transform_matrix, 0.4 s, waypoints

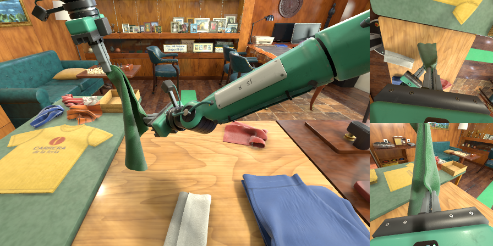R 619 118 1043, 58 73 -36, 82 -53 23, 3. L 632 218 1205, 9 -15 -98, 100 0 9, 3. Base. Head 0 32. Camera 145 1 1325, 85 0 -53, 0 -100 0
right matrix: 0.022 0.816 0.578 0.619 0.424 -0.531 0.734 0.118 0.905 0.229 -0.358 1.043; gripper: 0.003
left matrix: 0.014 0.996 0.088 0.632 0.988 0.000 -0.153 0.218 -0.153 0.089 -0.984 1.205; gripper: 0.003
base: 0.000 0.000 0.000
head: -0.001 0.557

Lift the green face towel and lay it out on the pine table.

right matrix: 0.010 0.915 0.403 0.687 0.752 -0.273 0.600 0.028 0.659 0.298 -0.690 1.078; gripper: 0.005
left matrix: 0.056 0.980 0.192 0.702 0.963 -0.002 -0.269 0.196 -0.264 0.200 -0.944 1.179; gripper: 0.000
